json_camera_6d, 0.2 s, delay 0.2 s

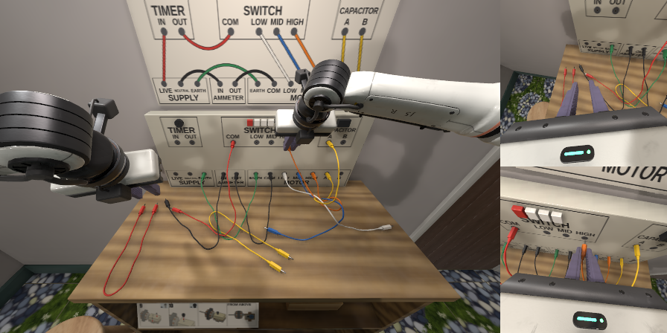R 124 -64 523, 0 26 97, 100 0 0, 12. L -245 59 396, -20 35 92, 95 -17 26, 27. Base. Head 1 35. Camera 1323, 0 -82 -57
{"right": {"position": [0.124, -0.064, 0.523], "rotation": [-0.002, -0.967, 0.256, 1.000, -0.002, 0.001], "gripper": 0.012}, "left": {"position": [-0.245, 0.059, 0.396], "rotation": [-0.244, -0.923, 0.297, 0.950, -0.166, 0.265], "gripper": 0.027}, "base": [0.000, 0.000, 0.000], "head": [0.016, 0.610]}

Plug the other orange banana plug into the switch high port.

{"right": {"position": [0.123, -0.066, 0.527], "rotation": [-0.002, -0.967, 0.256, 1.000, -0.002, 0.001], "gripper": 0.007}, "left": {"position": [-0.245, 0.059, 0.396], "rotation": [-0.244, -0.923, 0.297, 0.950, -0.166, 0.265], "gripper": 0.027}, "base": [0.000, 0.000, 0.000], "head": [0.015, 0.610]}
